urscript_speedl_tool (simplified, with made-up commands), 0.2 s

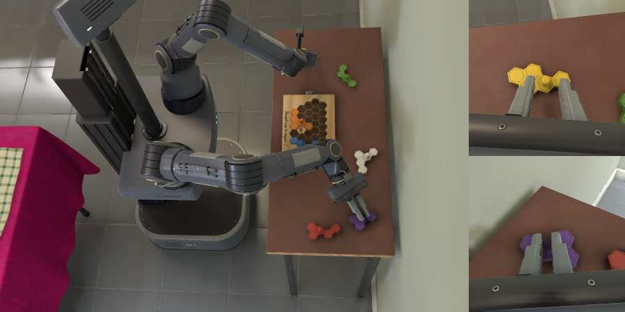R 183 1594 549, 45 56 -70, -84 0 -54, 11. L 47 1572 1138, 22 72 66, 95 0 -31, 30. Base. Camera 2386, -12 89 43, 99 13 0

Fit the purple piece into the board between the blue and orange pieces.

right: speedl(in_tool([0.082, 0.001, -0.072, 0.18, -0.01, -0.12]), a=5)
right: rq_move(255)
left: speedl(in_tool([0.000, 0.000, 0.000, 0.00, 0.00, 0.00]), a=5)
left: rq_move(186)
set_base([0.000, 0.000, 0.00])
